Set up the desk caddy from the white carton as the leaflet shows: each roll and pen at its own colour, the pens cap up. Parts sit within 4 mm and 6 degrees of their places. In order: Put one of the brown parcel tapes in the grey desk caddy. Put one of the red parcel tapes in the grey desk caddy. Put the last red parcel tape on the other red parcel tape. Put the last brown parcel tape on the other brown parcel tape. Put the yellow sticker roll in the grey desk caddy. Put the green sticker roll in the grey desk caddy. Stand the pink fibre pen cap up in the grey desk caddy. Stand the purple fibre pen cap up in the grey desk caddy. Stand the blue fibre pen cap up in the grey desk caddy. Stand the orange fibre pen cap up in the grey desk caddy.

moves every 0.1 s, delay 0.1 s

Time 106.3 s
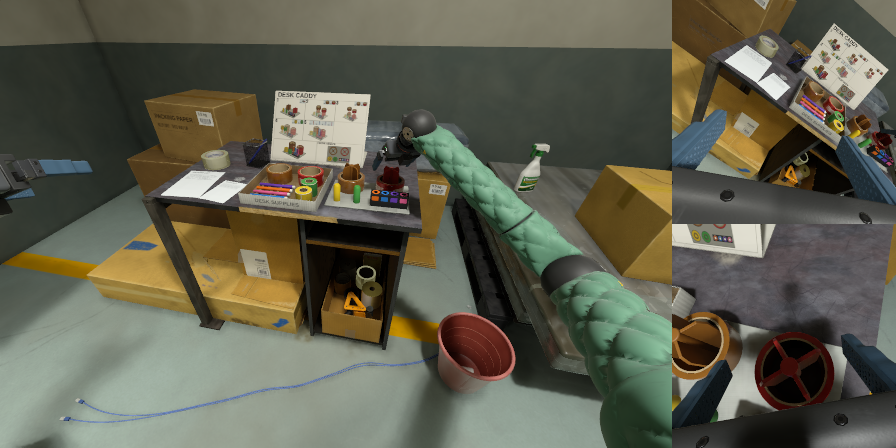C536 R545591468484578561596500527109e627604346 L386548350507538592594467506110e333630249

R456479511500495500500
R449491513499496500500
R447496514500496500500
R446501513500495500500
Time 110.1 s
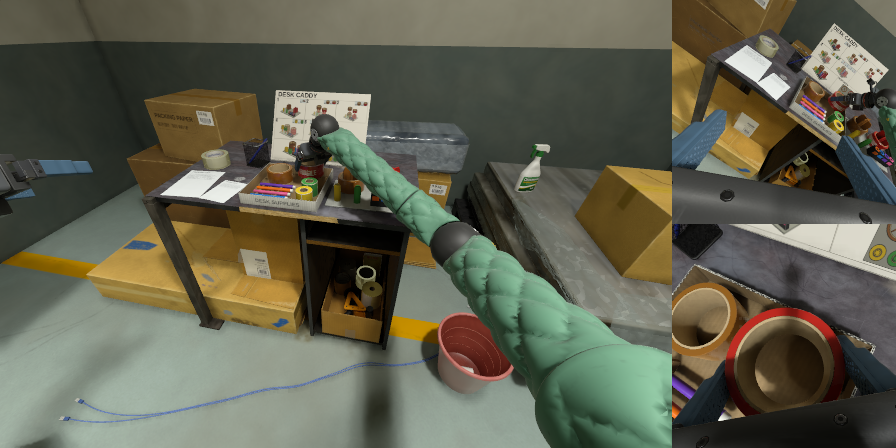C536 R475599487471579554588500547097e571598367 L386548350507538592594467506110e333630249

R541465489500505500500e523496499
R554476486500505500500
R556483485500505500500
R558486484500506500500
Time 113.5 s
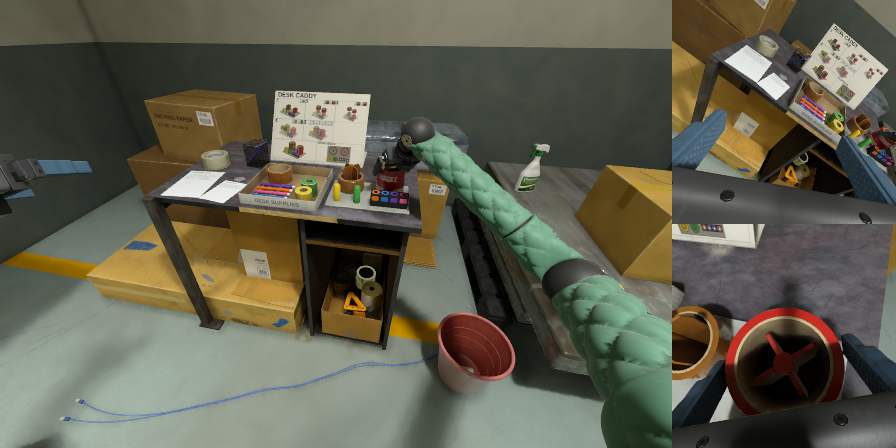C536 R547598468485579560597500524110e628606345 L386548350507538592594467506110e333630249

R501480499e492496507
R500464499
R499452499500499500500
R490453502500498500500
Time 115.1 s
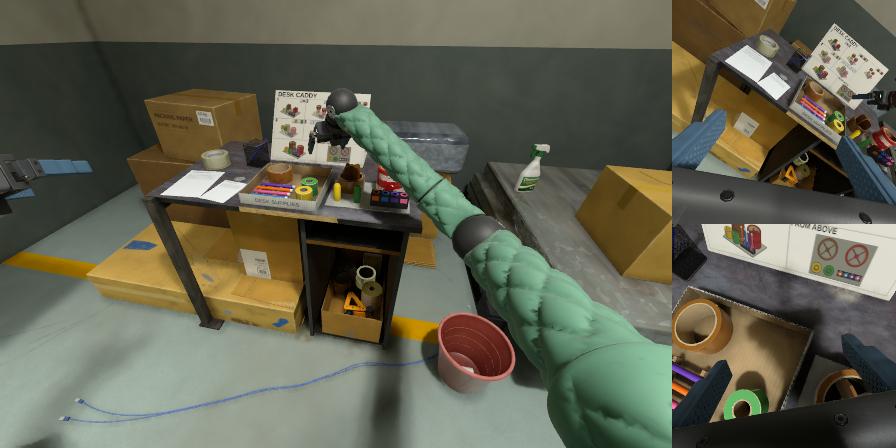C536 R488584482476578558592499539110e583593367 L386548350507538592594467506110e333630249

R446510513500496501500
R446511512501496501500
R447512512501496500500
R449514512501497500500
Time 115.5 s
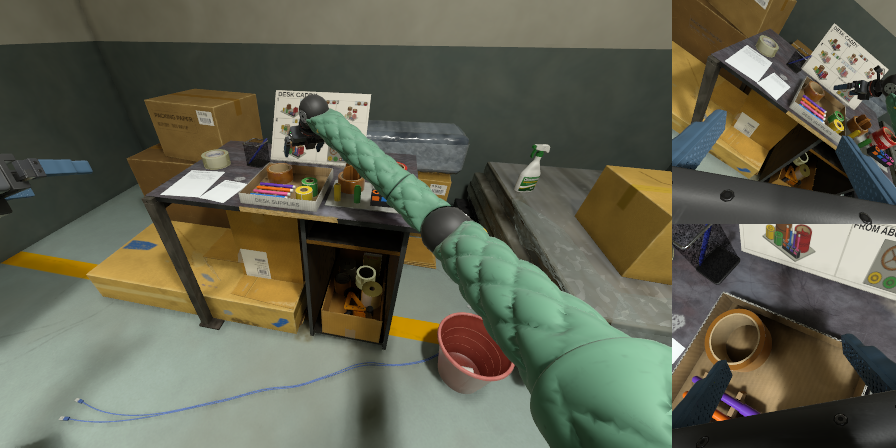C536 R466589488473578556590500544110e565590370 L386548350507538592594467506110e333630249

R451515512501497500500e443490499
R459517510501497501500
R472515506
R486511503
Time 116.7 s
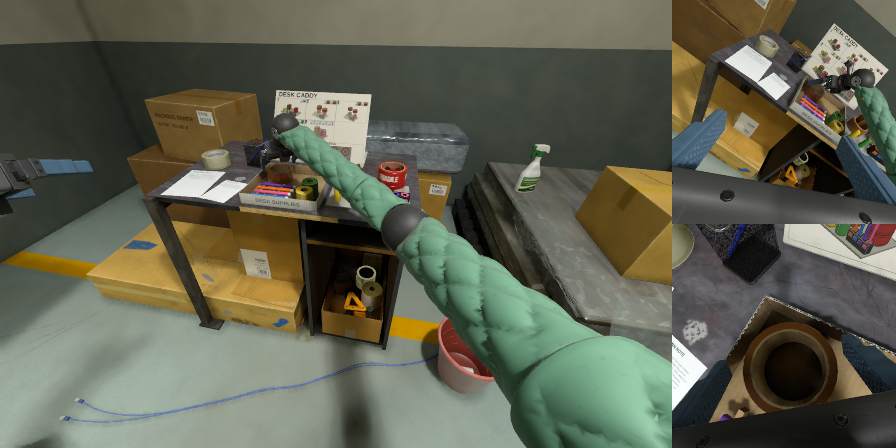C536 R444604493470578555588500548110e542587369 L386548350507538592594467506110e334630249

R501519499
R501513499
hold
R502500499
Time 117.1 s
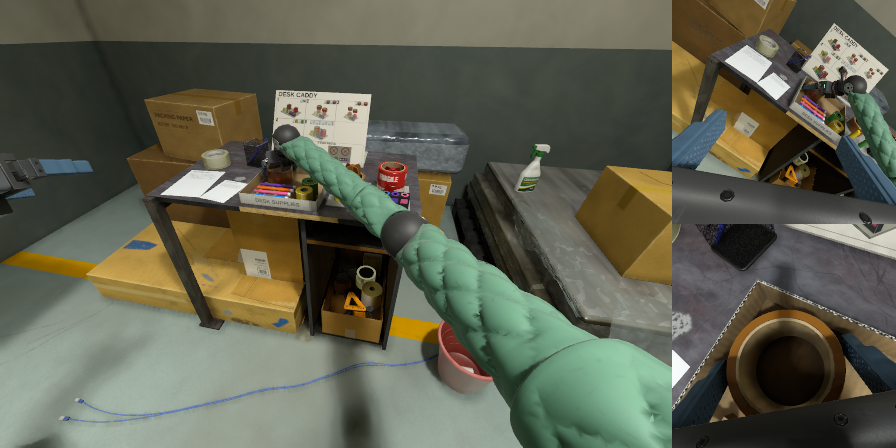C536 R444612493470578555588500548110e542591368 L386548350507538592594467506110e334630249

hold
R501499498500500500476
hold
hold
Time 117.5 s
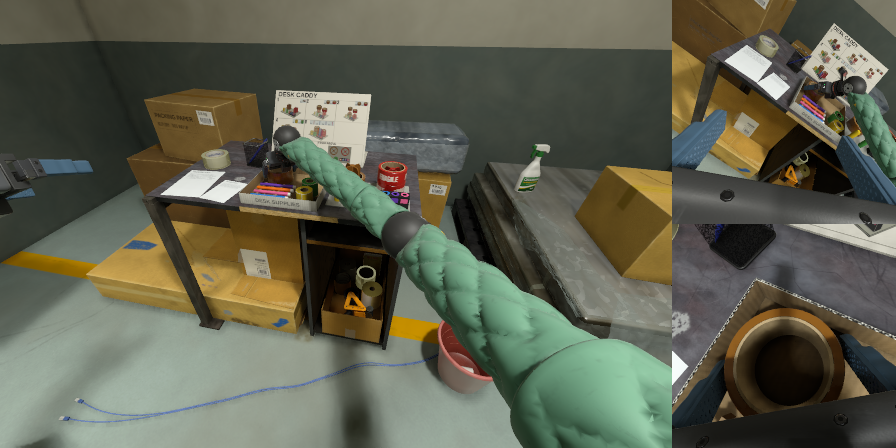C536 R444612493470578555588500548097e542591368 L386548350507538592594467506110e333630249

hold
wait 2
R504486498
R510474497
R525466493500501500500
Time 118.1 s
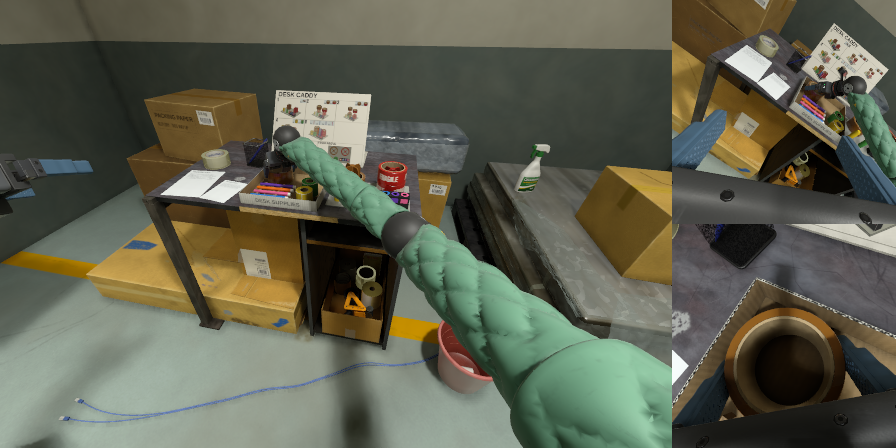C536 R445611493470578555588500548097e543591368 L386548350507538592594467506110e334630249

R539467488e530504501
R550470486500502500500
R552473486500502501500
R553475485500502500500
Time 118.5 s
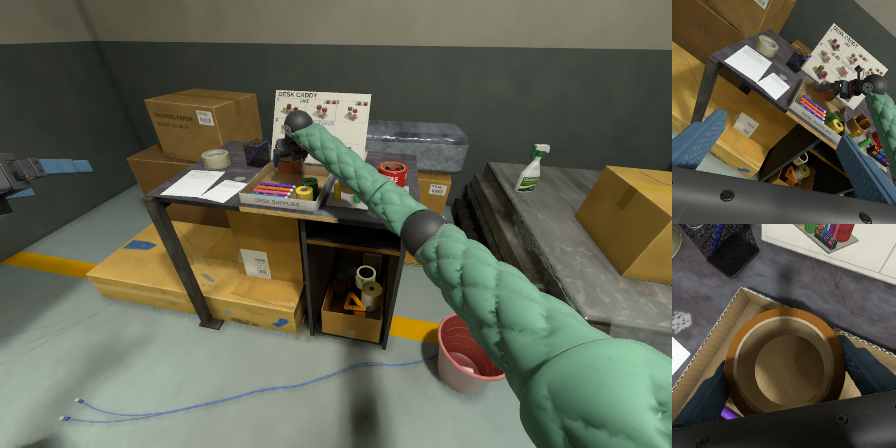C536 R458598489471578556588499547097e556592369 L386548350507538592594467506110e333630249

R553478485
R553479485500502500500
R554481485e538506494
R555482484499502500500e538506492
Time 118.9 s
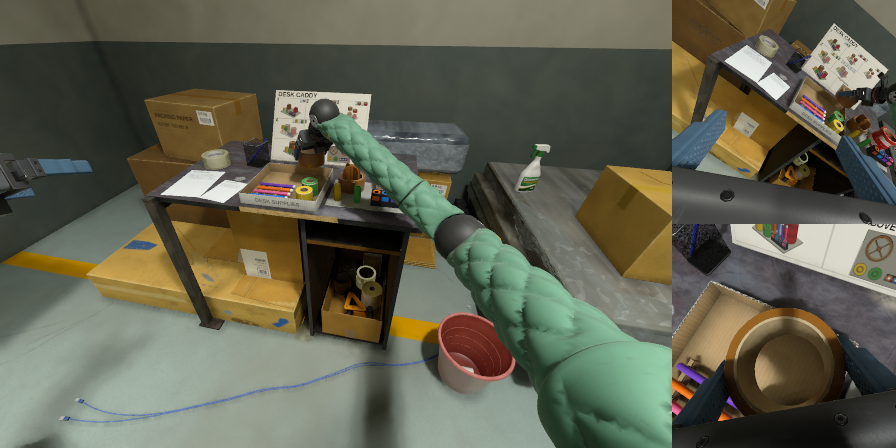C536 R479589483472578557590499545097e575594368 L386548350507538592594467506110e333630249

R555484484499502500500e537506491
R555487484
R552491486500501500500
R542497489500501500500
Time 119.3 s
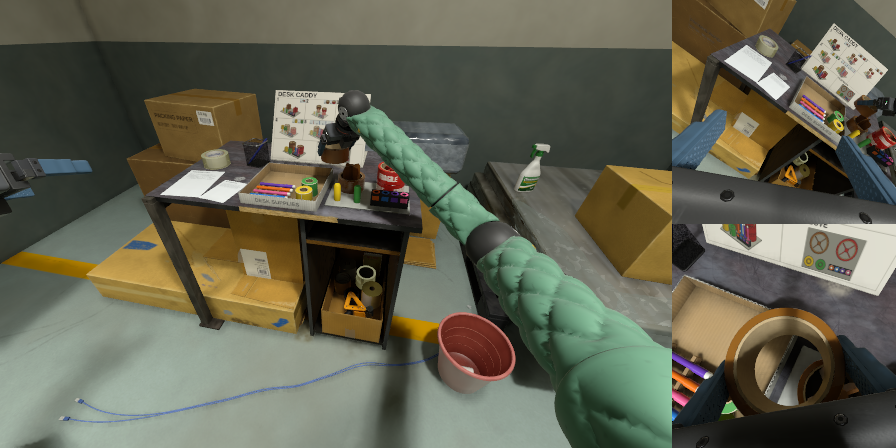C536 R500583477474578557591499542097e593596364 L386548350507538592594467506110e333630249

R528503492
R513504496
hold
hold
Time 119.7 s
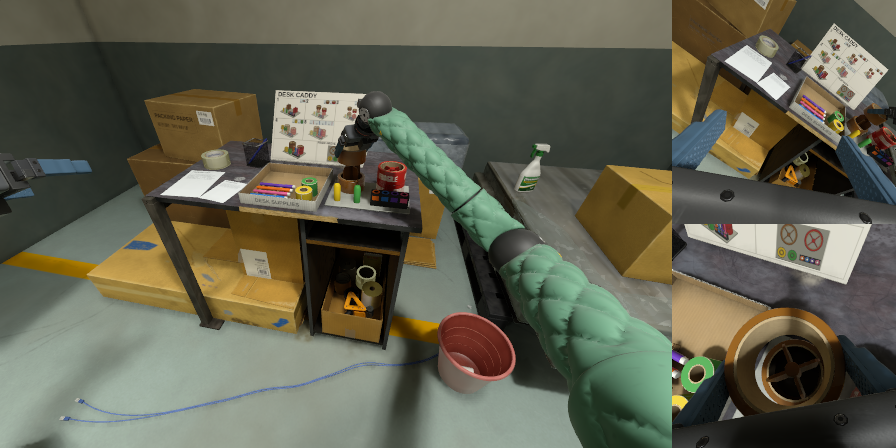C536 R512584474474578557591499541097e603598360 L386548350507538592594467506110e333630249

R501498498
R502499498
R502508499
R501518500
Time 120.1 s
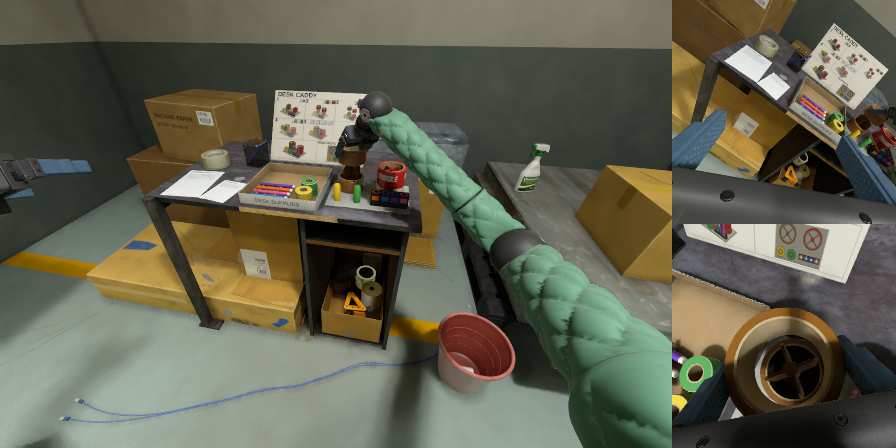C536 R512584474475578557591499541097e603598360 L386548350507538592594467506110e333630249

R501526499
R502527499
R502522499
R501516499
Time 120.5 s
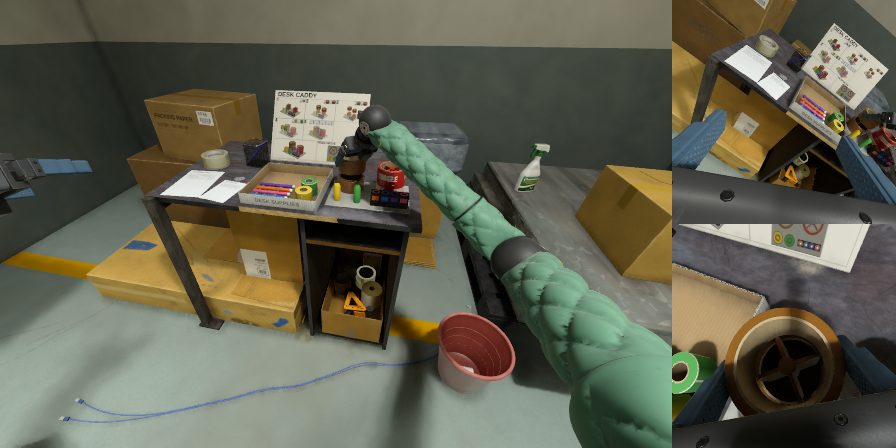C536 R513594474474578557591499541097e604603358 L386548350507538592594467506110e333630249

R501506499
R501501499
hold
hold
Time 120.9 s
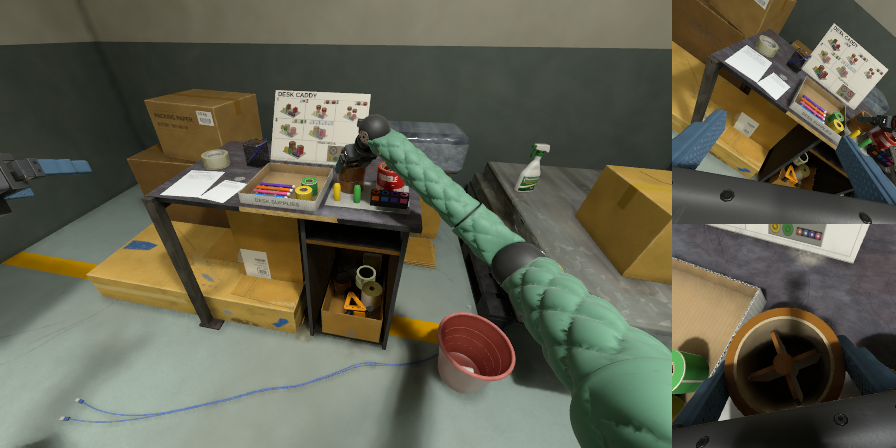C536 R513598474474578557591499541097e605605357 L386548350507538592594467506110e333630249

R501499499500500501513
hold
R501498499
hold
R501493499
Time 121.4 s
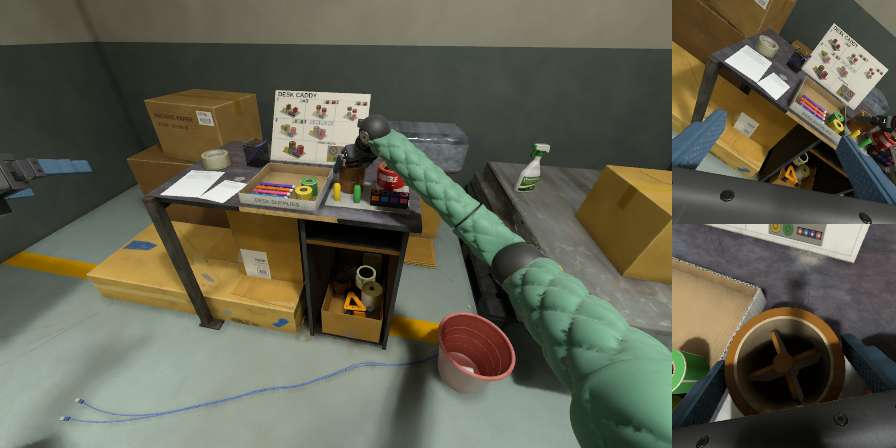C536 R513598474474578557591500541110e605605357 L386548350507538592594467506110e333630249

R501482499
R501467499500501500500
R501454499e488480512
R493453494499501499500
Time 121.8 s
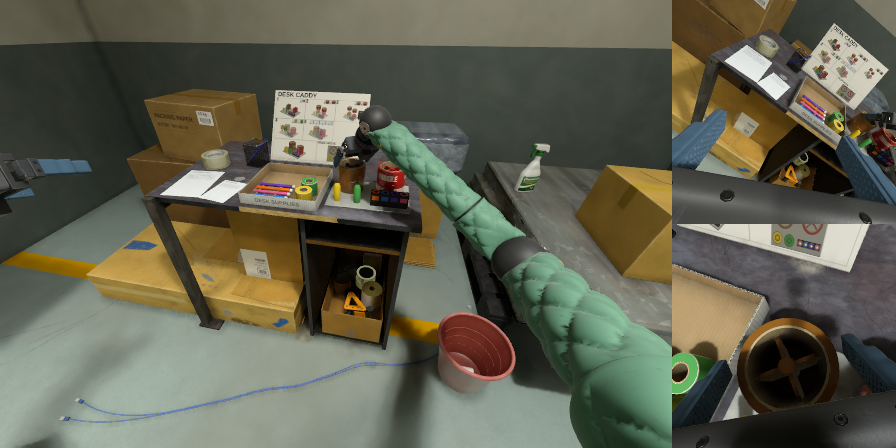C536 R513590474474578557591500541110e604602358 L386548350507538592594467506110e333630249

R479464486499502499500
R466480478499503500462
R460493473499503500500
R458504471499502500500
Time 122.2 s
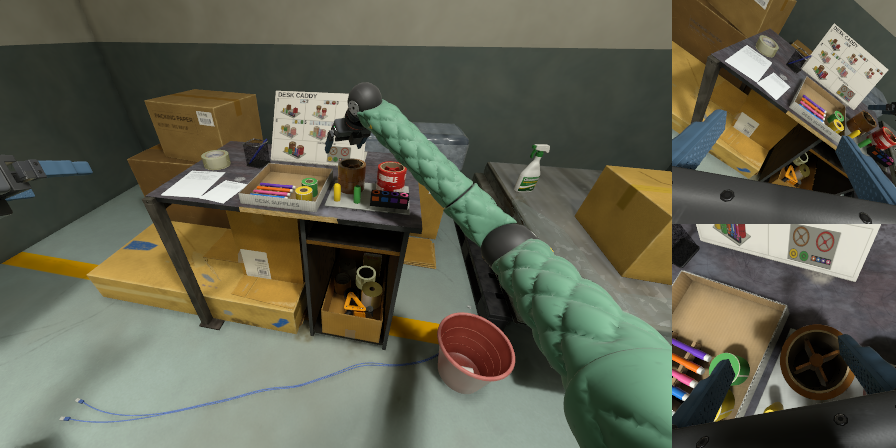C536 R503578468477579557593500538093e599596362 L386548350507538592594467506110e333631249

R458511471499502500500
R459516473499502500500e472515502
R460520473498502499500
R463524475498502499500
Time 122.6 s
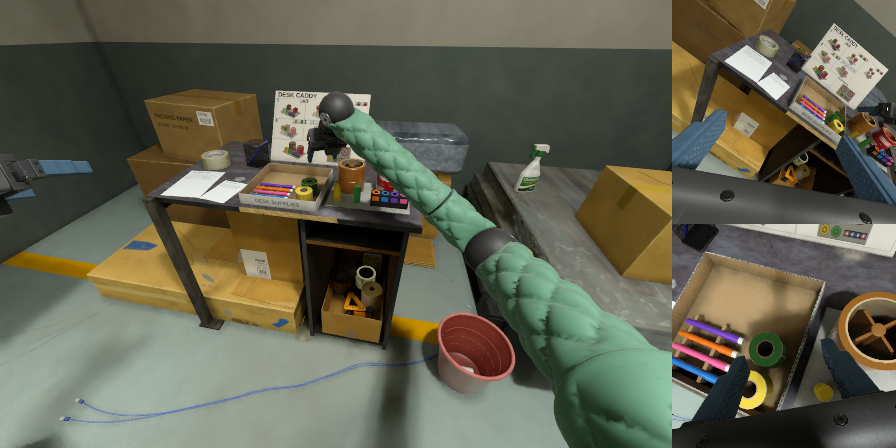C536 R486583457479580557594500535072e590599363 L386548350507538592594467506110e333630249

R468527478499503500500
R476527483
R486524489500501500500
R495515495
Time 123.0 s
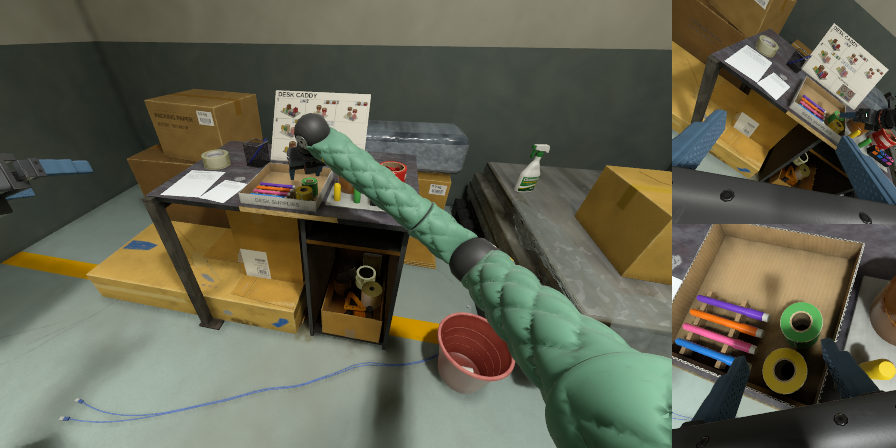C536 R474594449481580556595500532072e583606362 L386548350507538592594467506110e333630249

hold
R500500499
hold
hold
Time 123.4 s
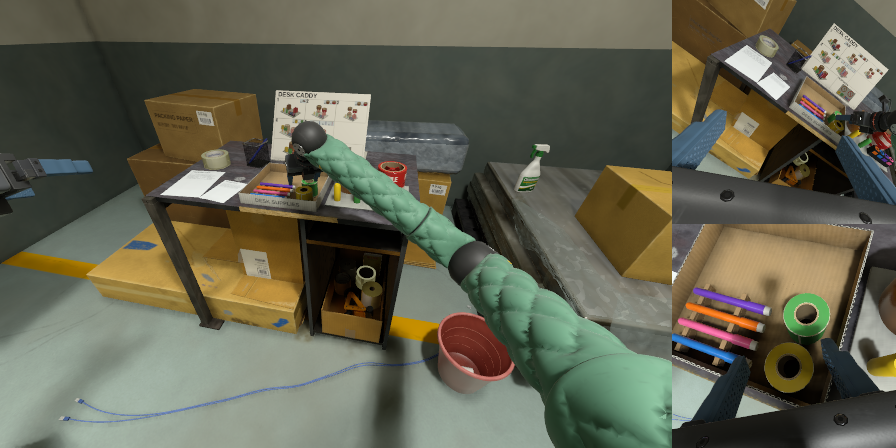C536 R473598448481581556595500532072e582608362 L386548350507538592594467506110e333630249

R501507499
R501517499
R501525499499500500500
R501525500
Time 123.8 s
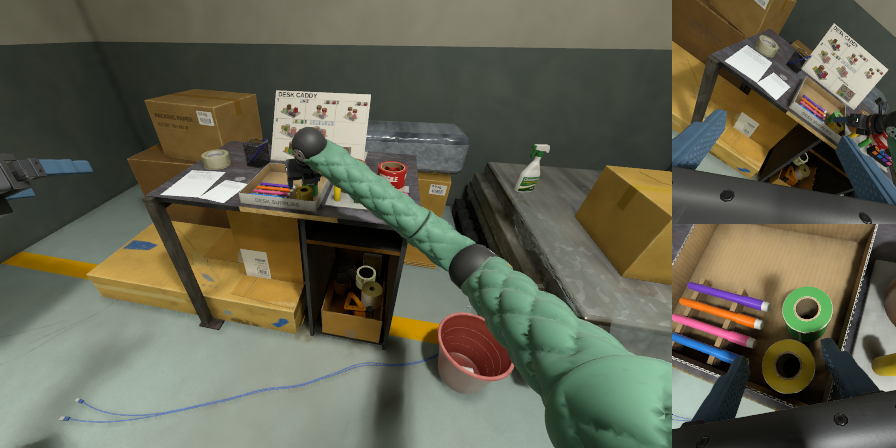C536 R473602448481581556595500532072e583610361 L386548350507538592594467506110e333630249

R501520499
R501513499e497511495
R501505499
hold
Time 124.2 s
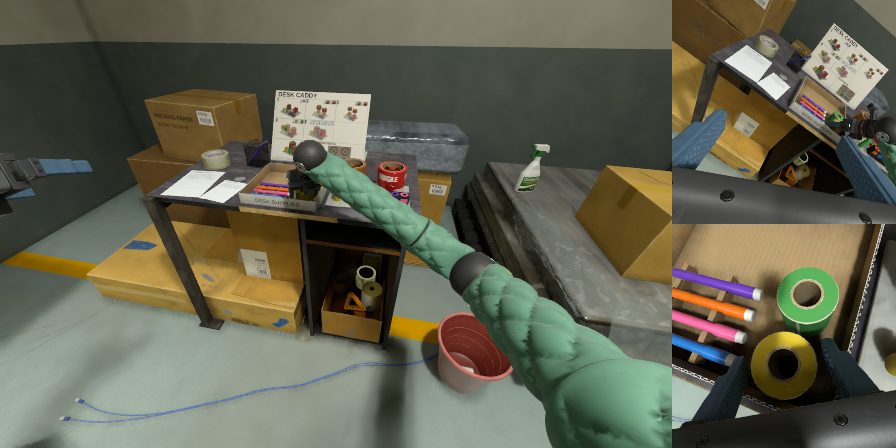C536 R473610448481581555595500532072e583614359 L386548350507538592594467506110e333630249

hold
R501499499500500500472
hold
hold
hold
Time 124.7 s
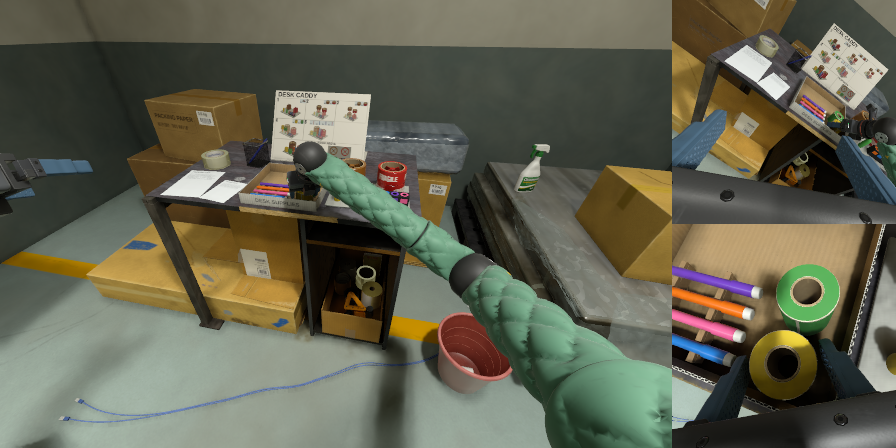C536 R473611448481581555595500532057e583614358 L386548350507538592594467506110e333630249

hold
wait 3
R501487499
R501475499
R500461499500499501500
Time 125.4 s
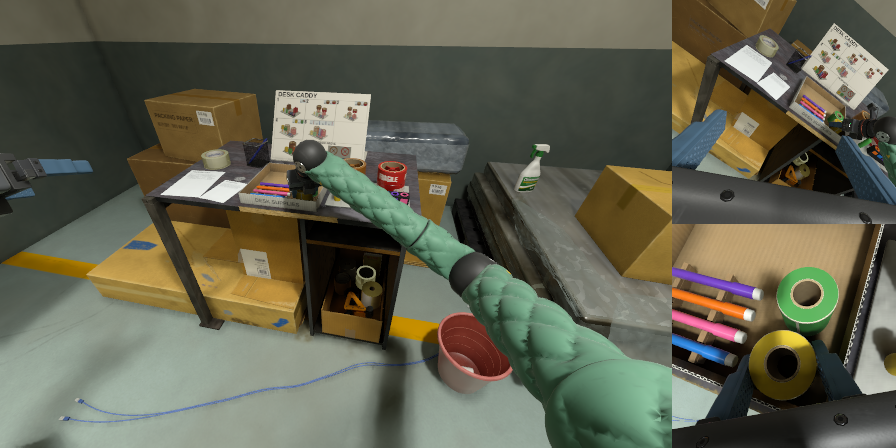C536 R473608448481581555595500532055e583614359 L386548350507538592594467506110e333630249

R502454500500498500500
R511453501500496500500
R522460502500494500500
R536476504500493500500
